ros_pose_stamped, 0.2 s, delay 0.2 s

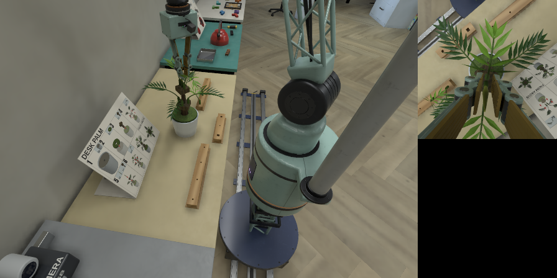R 487 -269 1104, -2 1 -100, 72 69 0, 18. Base. Camera 251 574 1583, 9 -68 -72, -99 -15 2
pose: {position: {x: 0.4874, y: -0.2694, z: 1.1043}, orientation: {x: -0.391, y: -0.920, z: -0.002, w: 0.010}}
gripper: {position: 0.0183}
base: {forward: 0.0000, left: 0.0000, turn_left: 0.000}

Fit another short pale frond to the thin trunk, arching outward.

pose: {position: {x: 0.4871, y: -0.2693, z: 1.1136}, orientation: {x: -0.391, y: -0.920, z: -0.002, w: 0.011}}
base: {forward: 0.0001, left: 0.0001, turn_left: 0.000}
